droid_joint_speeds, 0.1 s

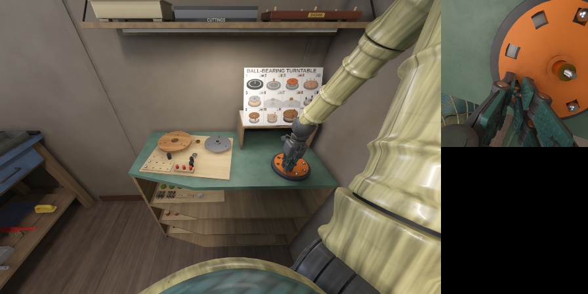R joints 162 29 -37 126 -26 -24 2, 443 -579 63, 0 1 -100, -39 -92 -1, 11. Torso joints 634. Camera 126 -40 614, 69 -36 -63, -46 -89 0

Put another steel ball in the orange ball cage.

[-0.05, 0.01, 0.00, 0.03, -0.01, 0.08, 0.01, 1.00, 0.001]
